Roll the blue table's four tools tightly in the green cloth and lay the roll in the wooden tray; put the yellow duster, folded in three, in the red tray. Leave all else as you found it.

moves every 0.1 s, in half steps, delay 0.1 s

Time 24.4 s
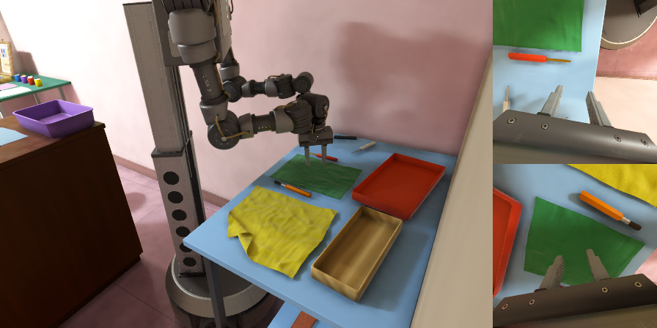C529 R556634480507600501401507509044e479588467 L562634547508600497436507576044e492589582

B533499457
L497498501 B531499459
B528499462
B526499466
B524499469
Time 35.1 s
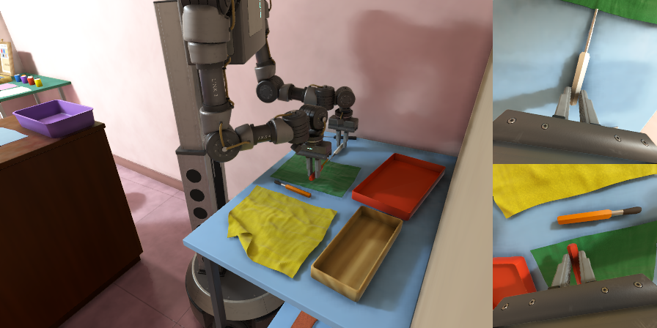C529 R550641475506600497420507560016e475590451 L594650545503600500420502560022e521589572

L503502502
hold
hold
hold
hold
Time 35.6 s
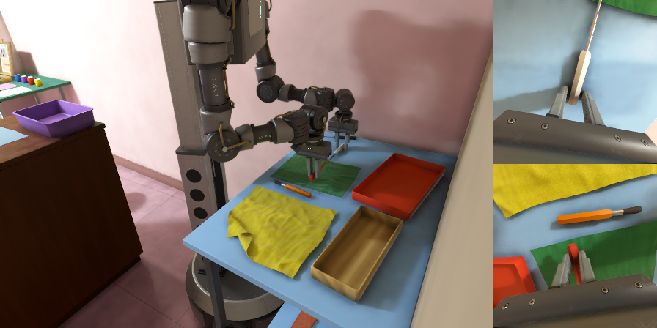C529 R551641475506600497420507560016e475590451 L595651545504600502420502560029e521589573

R498500499 L500496500
R486498484 L499476497
R475498468 L496456491500498500531
R470498461 L490450463500492500500
R471498463 L482458435499484502500
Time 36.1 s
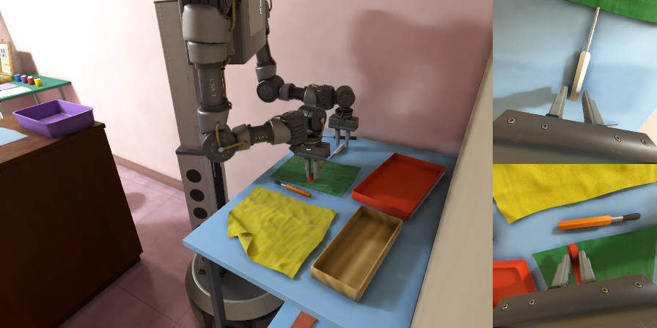C529 R548641472506600497420506560016e472590451 L594646544504600502420502560029e522589575

R483498478 L478478414498480503500
L476494405498478503500
R501500498 L475502400498476503500
L474504404498476503500
L468504410498476503500
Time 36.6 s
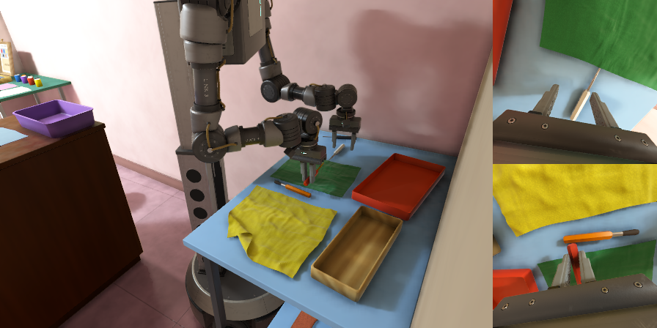C529 R544640467506600497420507560016e467589450 L589641523502600501410501544060e527587568

L463506416499478502500
L464510433497482501500
L471508452497488501500
L483504478499494502500
hold
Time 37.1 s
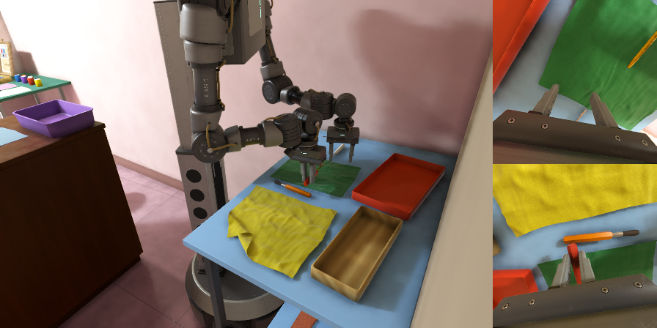C529 R544640467506600497420507560016e467589450 L580643502500600500404500527060e527585556

hold
L500500500
hold
L498500499
L497502501
